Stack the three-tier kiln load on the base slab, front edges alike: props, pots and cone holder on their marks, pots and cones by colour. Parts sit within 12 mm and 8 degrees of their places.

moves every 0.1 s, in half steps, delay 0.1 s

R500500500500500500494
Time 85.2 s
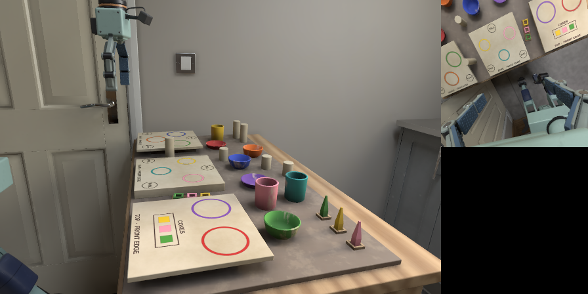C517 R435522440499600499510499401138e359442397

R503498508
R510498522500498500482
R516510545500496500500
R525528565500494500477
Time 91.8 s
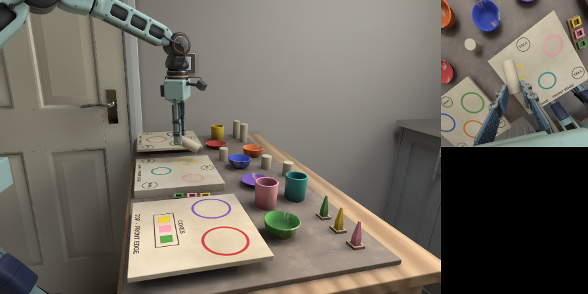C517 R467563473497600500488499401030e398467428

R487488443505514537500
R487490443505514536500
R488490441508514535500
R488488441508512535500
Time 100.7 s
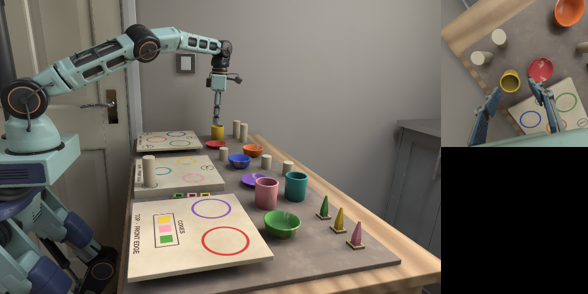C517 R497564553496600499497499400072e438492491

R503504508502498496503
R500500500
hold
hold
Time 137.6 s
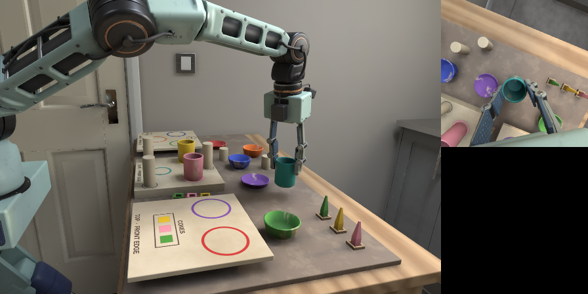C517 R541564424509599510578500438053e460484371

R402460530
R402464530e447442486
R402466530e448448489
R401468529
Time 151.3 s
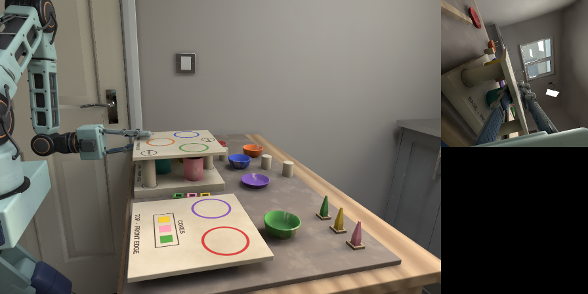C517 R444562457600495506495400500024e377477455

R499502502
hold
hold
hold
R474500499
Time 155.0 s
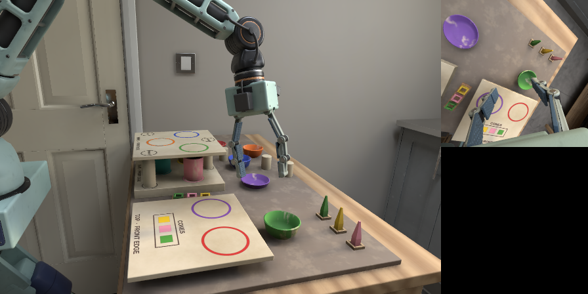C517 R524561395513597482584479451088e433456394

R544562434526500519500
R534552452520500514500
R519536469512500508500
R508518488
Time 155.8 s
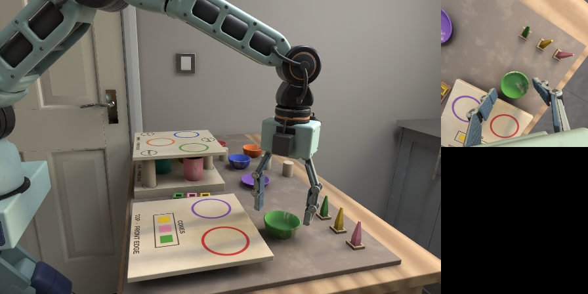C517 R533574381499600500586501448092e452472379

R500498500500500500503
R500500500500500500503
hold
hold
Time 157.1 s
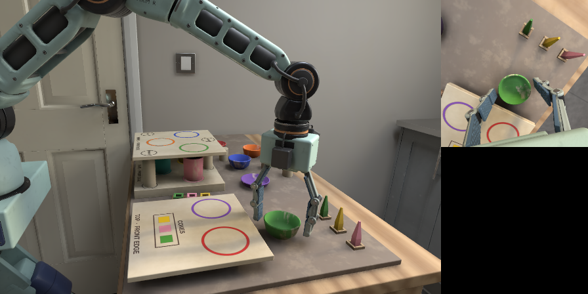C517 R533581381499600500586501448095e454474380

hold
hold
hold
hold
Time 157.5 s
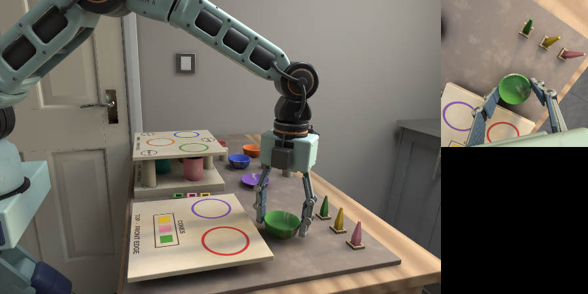C517 R533581381499600500586501448073e453474380

hold
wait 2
R498478504
R493454510
R476436528
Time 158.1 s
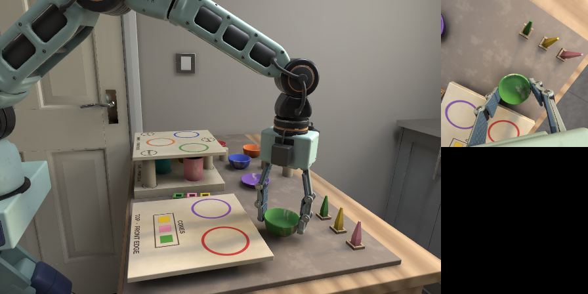C517 R533578382499600500586501448072e453473380

R458432547
R447432561
R441442565
R439450569
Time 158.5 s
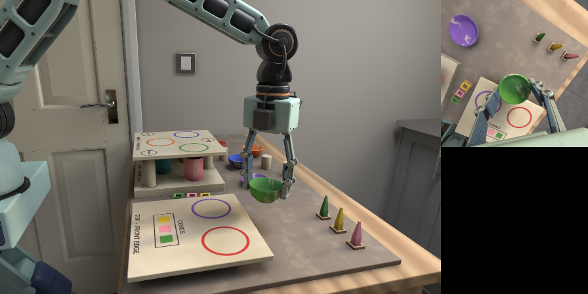C517 R522562394500600499586500448072e440461385

R437456570
R435458573
R434462575
R434464575
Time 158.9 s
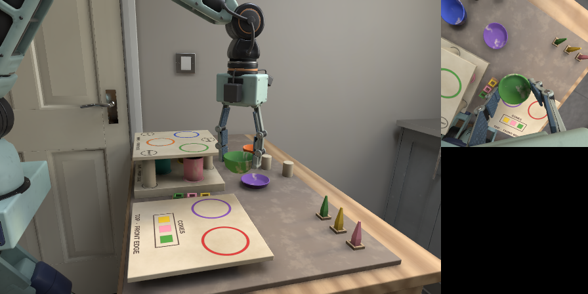C517 R510554408500600499586500448072e431454388

R434466575
R432470574
R434476575
R433482577
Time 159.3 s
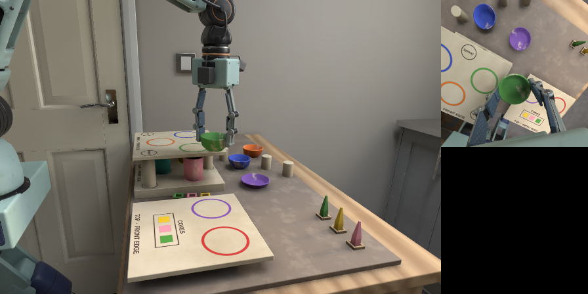C517 R496547424500600499586500448072e420449392

R435492573
R451512552
R472526531
R490522513
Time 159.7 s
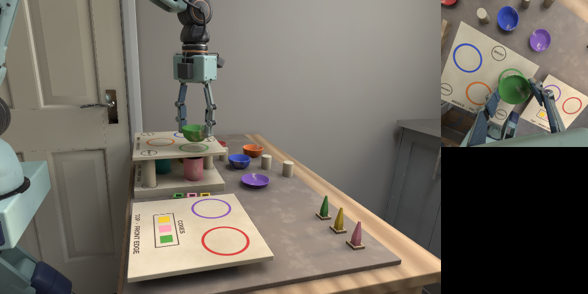C517 R484547437500600499586499448072e413446395

hold
hold
hold
R500500500
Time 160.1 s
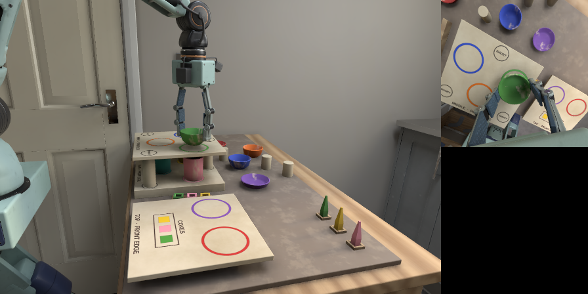C517 R483549438499600499586500448072e413447395

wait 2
R500508500
R500516500
R500516500
R500508500500500500514
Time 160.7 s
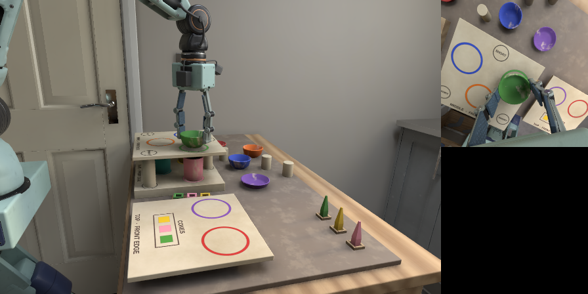C517 R483551438499600499586500448072e414447395

hold
hold
hold
hold
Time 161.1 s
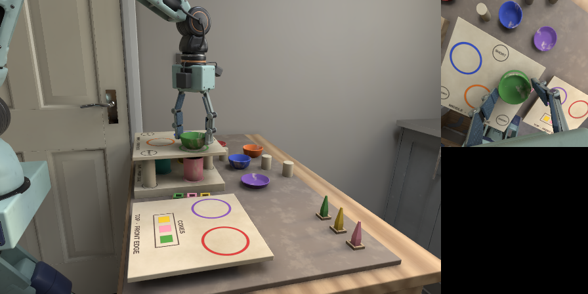C517 R483552438499600499586500448087e414447396

hold
R501484503
R503468508500500500495
R511466529500498500500
R521474554500496500489
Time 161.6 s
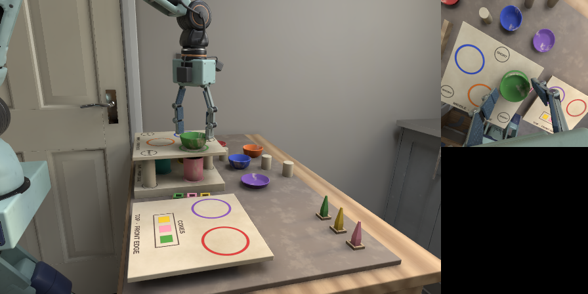C517 R483548440499600499586500448083e414447395

R531484576500494500500
R534488589500494500492
R536492594500494500500
R536492594502492501492
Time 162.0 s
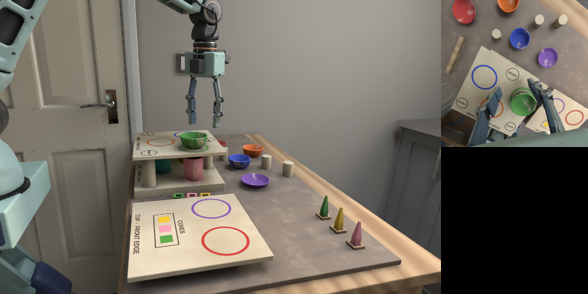C517 R490544457499600499588500452068e422452402

R536494594503492499500
R538498595501494498492
R537510597501494498500
R536526589501494498495
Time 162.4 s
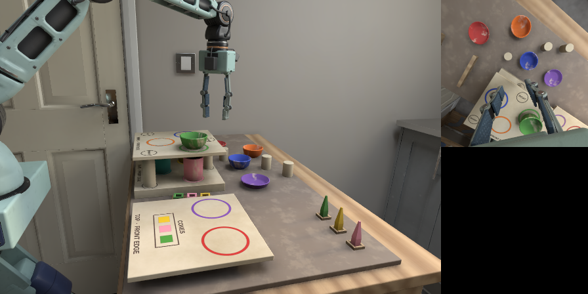C517 R498543478499600499590501457054e434464416

R531548576503494499500
R525570560
R515586534
R507590514
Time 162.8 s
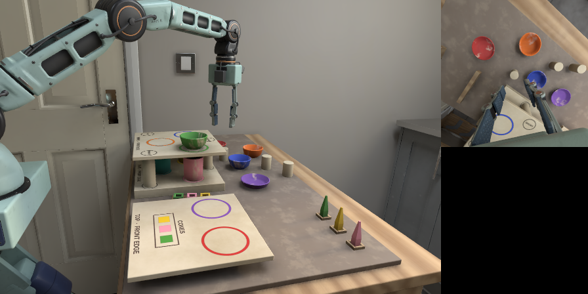C517 R504555493499600499592501460051e442481429

R501574503
R500556500
R501530498
R501508498
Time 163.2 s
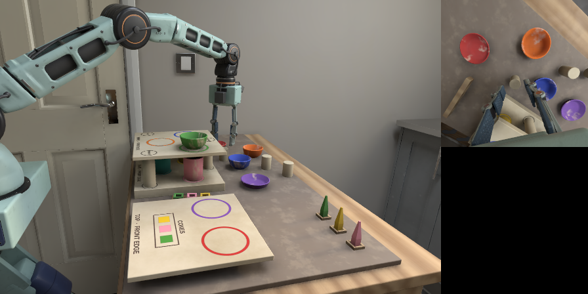C517 R504570493499600500592501460051e444485431

hold
hold
hold
R502524501500498500500
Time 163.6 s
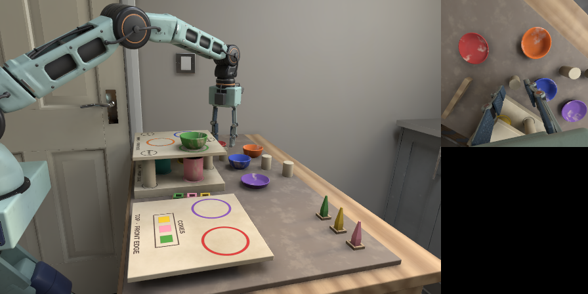C517 R504570493499600500592501460051e444485430

R502546501
R500548500
R500532500
R500516500
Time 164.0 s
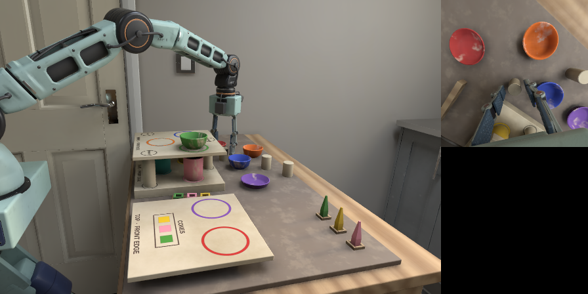C517 R504579493499600500592501461051e446487431

hold
hold
R500498500500500500460
R500500500500500500460
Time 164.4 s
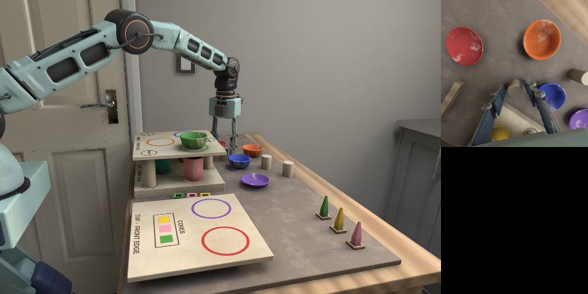C517 R504580493499600500592501461051e446488431

R500500500500500500460
hold
hold
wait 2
R500500500500500500460
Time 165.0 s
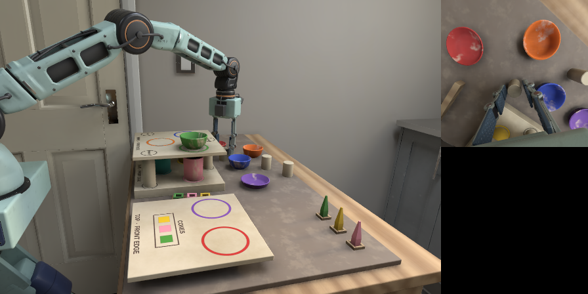C517 R504580493499600500592501460037e446488431

R500500500500500500469
hold
hold
hold
R500476500
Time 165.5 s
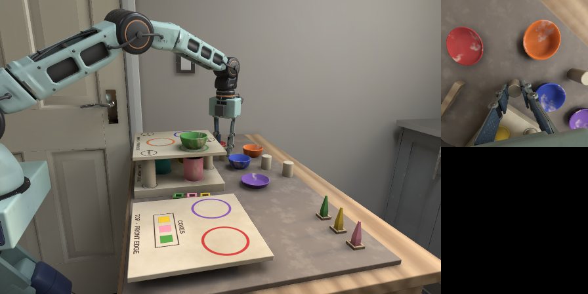C517 R504580493499600500592501461030e446488431

R500446500
R500414500
R498400499
R486392496
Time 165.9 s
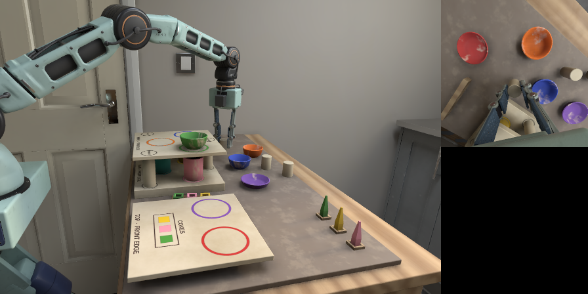C517 R504569493499600500592501460030e444485430

R469394490
R446412479
R423434471
R406460465
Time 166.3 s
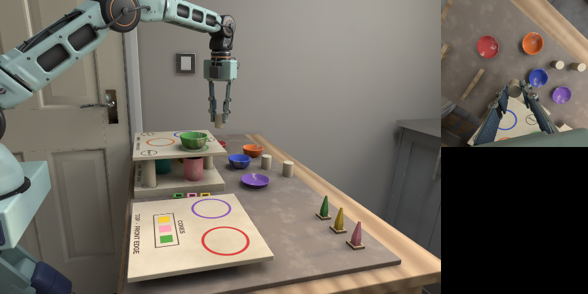C517 R498548491500600500592500461030e438474426

R399480462
R395494460
R395504460
R396510463
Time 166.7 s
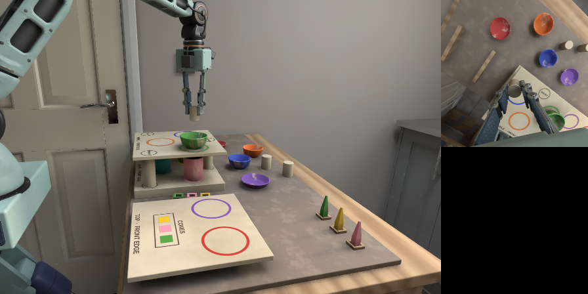C517 R476542483500600500592500461030e422456415

R394512462
R397514461
R406516465
R430518474
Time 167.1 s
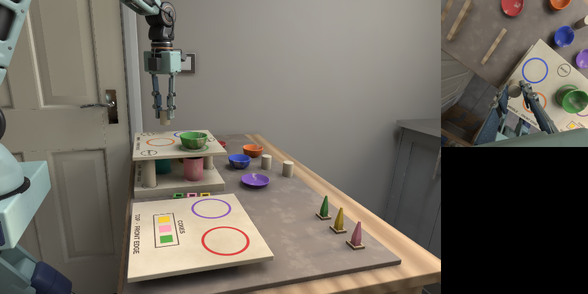C517 R454544475500600500592500461030e407447405

R461518484
R485514495
hold
hold
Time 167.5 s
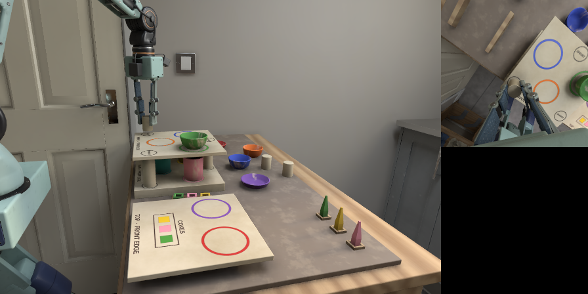C517 R444548471500600500592500461030e401444401

hold
hold
R501508498
R503516499
R502516501
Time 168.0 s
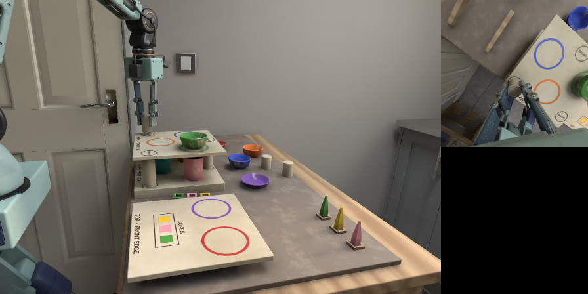C517 R443549471499600500592501461030e402444401

R502510501500500500512
hold
hold
hold
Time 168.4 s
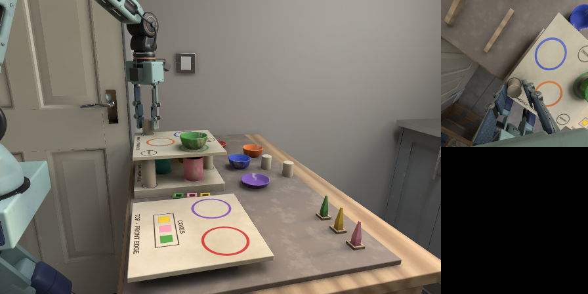C517 R444551471499600500592501461043e403445402

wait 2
R500472500
R502446501
R512428499501502498500
R529432496503506499500
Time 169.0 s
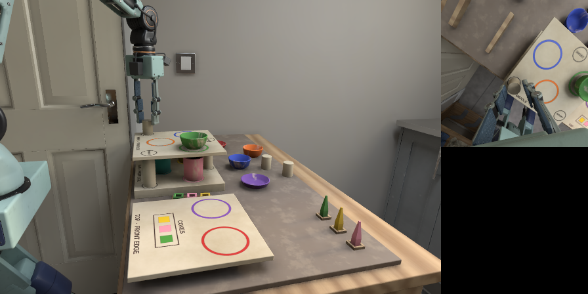C517 R444545471499600500592500461043e401444400

R563452492504512500500
R595482489505516498503
R611508490506518496500
R612520488506520496500
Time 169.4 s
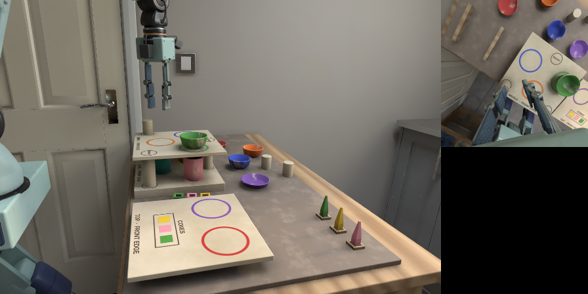C517 R457535469501600503589501453045e403444400

R607528488507520494500
R610532487507520494500
R609534489505518494500
R607536488505518494500
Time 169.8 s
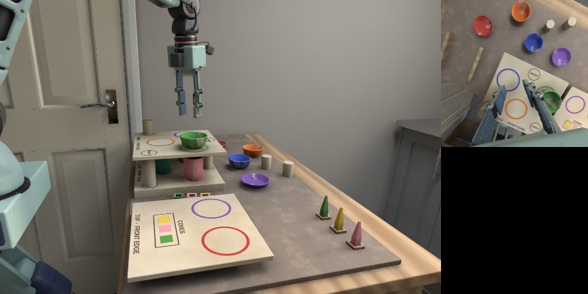C517 R480540467504600507581501441046e415449403

R604540489505518494500
R605540487505520494500
R606540490506520492500
R604540489506518492503
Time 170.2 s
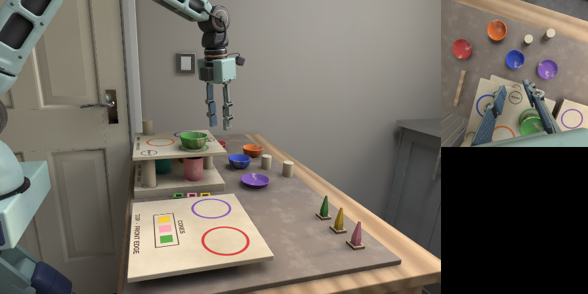C517 R503549464508599510572501430046e428457407

R604540489506518492500
R607542488505520494500
R604542489505518494500
R604542491506518492500
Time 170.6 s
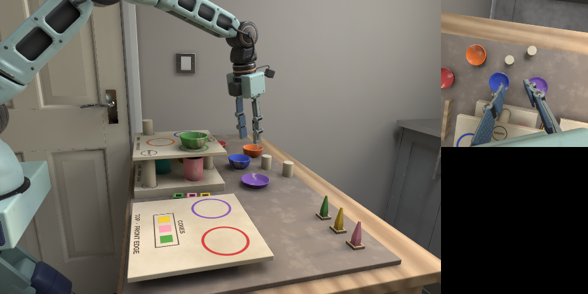C517 R526558461514598511561501421049e442468410

R597540490504518491500
R586538491503516493500
R561534497503510495500
R535526501
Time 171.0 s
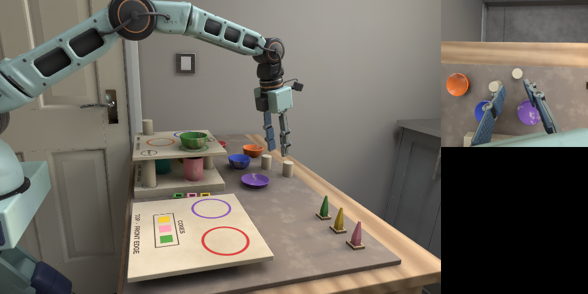C517 R547567459520597512551500414049e454484413

R512510503502502496500
R502502501
hold
hold
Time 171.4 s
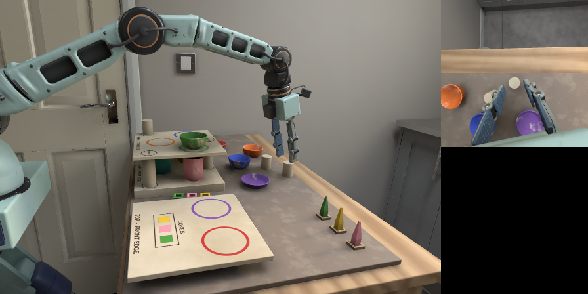C517 R551570459522597513549501413049e457489414

hold
hold
R503514504
R508532506
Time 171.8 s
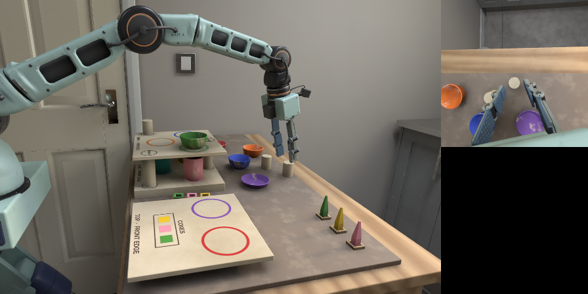C517 R551570459522597513549500413049e457488414

R510544507
R511540505
R507528503
R504518502
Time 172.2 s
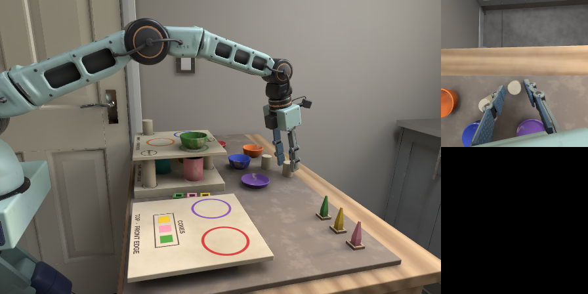C517 R553579460522597512549500413049e459494415

R501508503
hold
hold
R500500500500500500460
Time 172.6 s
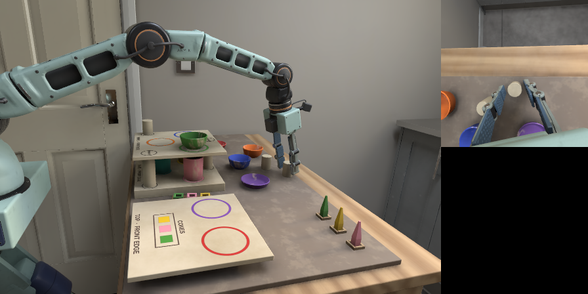C517 R553580461522597513549500413049e460495415

R500500500500500500460
R500500500500500500460
R500500500500500500460
hold
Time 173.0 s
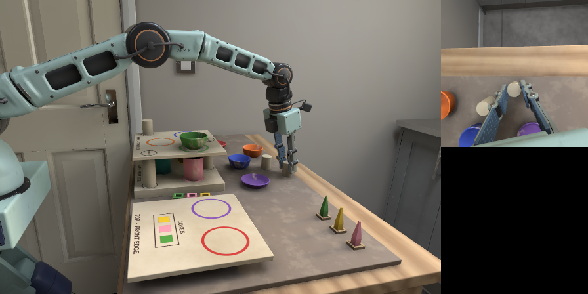C517 R553580461522597512549500413031e460495415

hold
hold
hold
R498478499
R492454498
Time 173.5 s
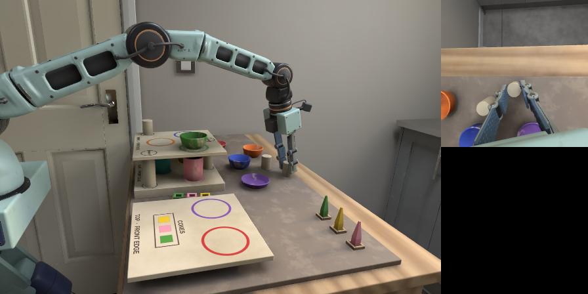C517 R553580461522597512549500413031e460495415

R474430499
R452424500
R432424499
R419436498
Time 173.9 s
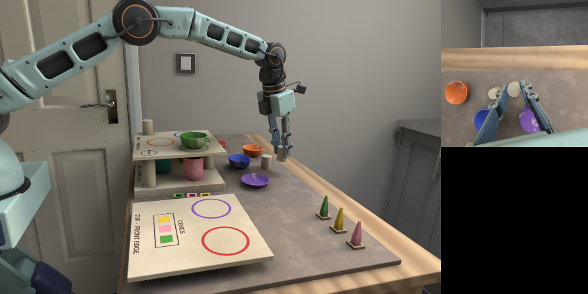C517 R546565461523597513549500413031e454484414

R411448496
R407456496
R402460496
R402466496
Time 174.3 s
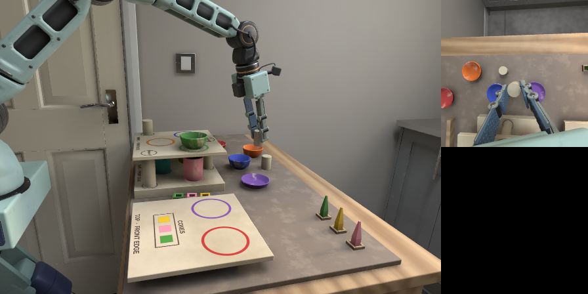C517 R527554460523597513549500413031e439465410

R402470496
R402472498
R402476498
R404484497
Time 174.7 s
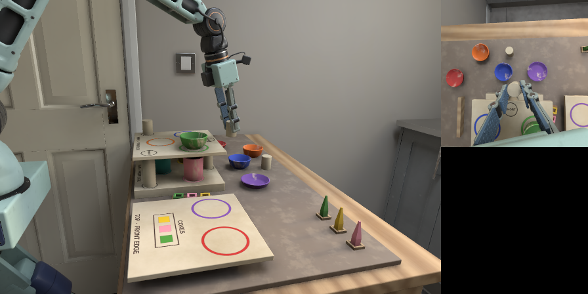C517 R506548459523597513549500413031e422452405

R427500497
R454514499
R478514501
hold
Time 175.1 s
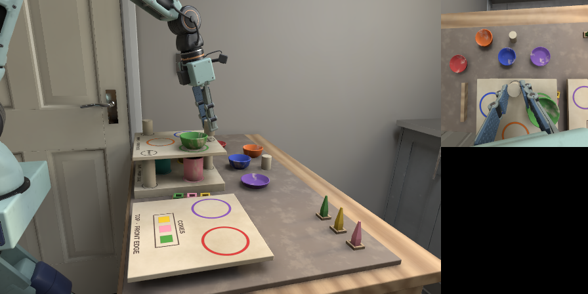C517 R491548459522597512549500413031e411447401

R500500500
hold
hold
hold
R501508498
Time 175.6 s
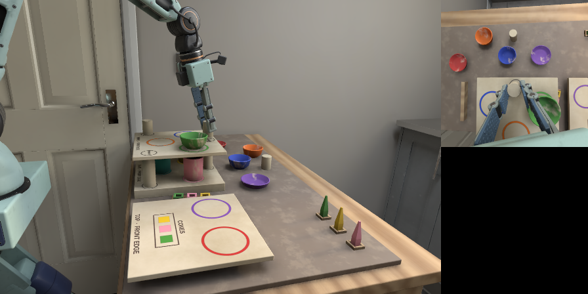C517 R491549459522597512549500413031e411447401

R501516498
R503516499
R500510500500500500512
R500506500
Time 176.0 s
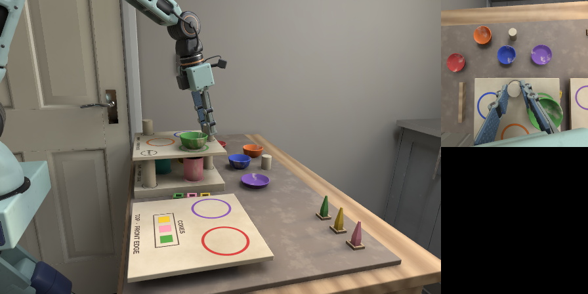C517 R491551459522597512549500413031e411447401

hold
hold
hold
hold
R493474497
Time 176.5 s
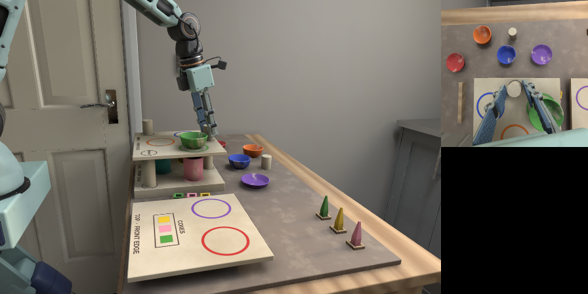C517 R491552459522597512549500413043e412447402

R488446492
R486418487
R493412481499500502503
R513436477499502502500
